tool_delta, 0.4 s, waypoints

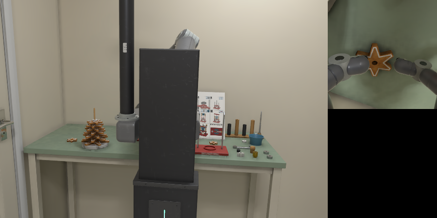R -130 456 1672, -15 99 5, -82 -10 -56, 32, tips 0 -30 158, 30 125 157, 0 26 160, -30 124 157. Base. Camera 491, 0 19 98, 100 -2 0

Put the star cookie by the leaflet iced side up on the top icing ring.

R506490515503499499499t500501500i500499500m500500500r500499500 B500500500
